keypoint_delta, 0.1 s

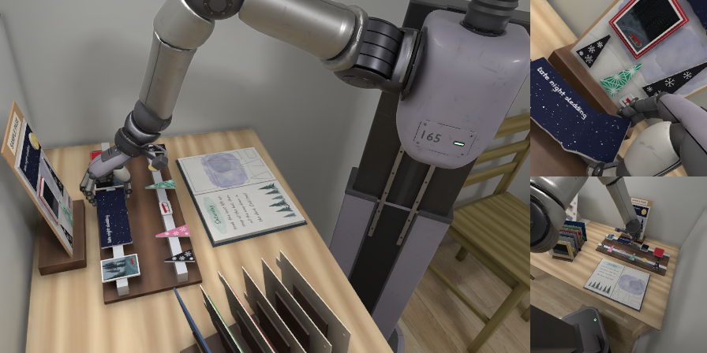R -254 564 624, 0 100 0, -94 0 -34, 46, tips 12 10 104, 20 69 105, 5 69 105, -9 34 55. Base. Camera 623, 7 61 79, 99 -11 0

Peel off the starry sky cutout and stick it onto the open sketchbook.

R500514501504500503495500499t500500500i500500500m500500500r500500500 B500500500
